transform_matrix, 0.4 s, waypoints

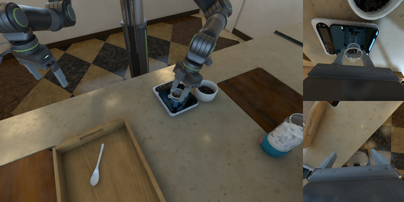R 599 14 162, 0 0 -100, 0 -100 0, 110. L 424 441 55, 25 -24 -94, 69 73 0, 51. Camera 856 505 528, -59 -25 -77, -35 94 -3
right matrix: 1.000 -0.002 -0.002 0.599 -0.002 -1.000 -0.001 0.014 -0.002 0.001 -1.000 0.162; gripper: 0.110
left matrix: -0.682 0.688 0.247 0.424 0.646 0.725 -0.237 0.441 -0.342 -0.001 -0.940 0.055; gripper: 0.051

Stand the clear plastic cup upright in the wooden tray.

right matrix: 1.000 -0.002 -0.001 0.599 -0.002 -1.000 0.000 0.014 -0.001 0.000 -1.000 0.162
left matrix: -0.679 0.690 0.251 0.428 0.649 0.724 -0.235 0.439 -0.344 0.004 -0.939 0.073; gripper: 0.047
